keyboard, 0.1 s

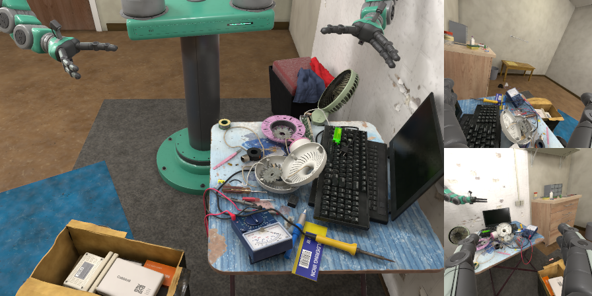R -360 448 905, 88 7 -47, -48 5 -88, 126, tips 0 -75 146, 12 74 147, -12 74 147. L 363 412 889, -49 7 -87, -86 -22 47, 126, tips 0 101 126, 12 -100 130, -12 -100 130. Camera 808, 0 65 76, 100 1 0

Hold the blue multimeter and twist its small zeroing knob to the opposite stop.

R> d1 f1 s2 thumb 0 3 0 index 0 -3 0 middle 0 -3 0 L> a1 f1 s1 thumb 0 -3 3 index 0 4 2 middle 0 4 2
